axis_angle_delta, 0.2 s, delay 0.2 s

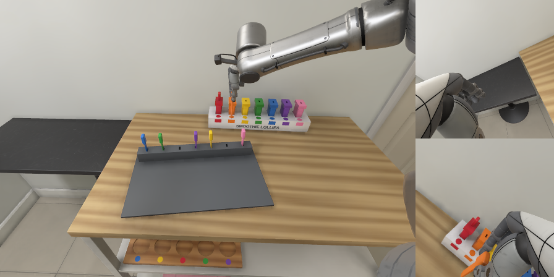R 738 -323 1009, -1 1 -100, 96 -29 -1, 7, tips 16 33 134, 18 65 135, 7 47 72, -11 44 63. L 562 353 1127, 0 0 -100, -100 0 0, 104, tips 9 10 133, 25 -112 135, 7 -113 135, -11 -113 131. Base. Head -18 39. Camera 137 -27 1349, 73 -24 -63, -31 -95 0

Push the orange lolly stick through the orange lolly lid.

right position: 9.0 -5.5 3.5; rotation: -0.12 -0.13 -0.98 4.6; gripper: 0.0; thumb: 0.4 2.6 -1.0; index: 0.3 -2.6 -1.1; middle: 0.0 0.0 -0.3; ring: 0.0 0.1 -0.2
left position: 0.0 0.0 0.0; rotation: -0.34 -0.94 -0.02 0.1
base: 0.0 0.0 0.0
head: 0.2 0.1
